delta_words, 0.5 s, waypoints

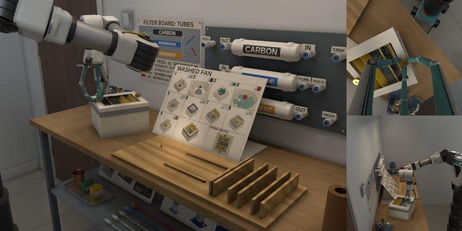R -315 373 1320, 0 100 0, -87 0 50, 20, tips 0 -16 199, 14 8 199, -14 8 199. Base. Camera 513, 0 32 95, 100 1 0

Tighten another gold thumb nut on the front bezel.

R left 1 up 1 tipaway 0 open 19t500490501i507504500m492505500
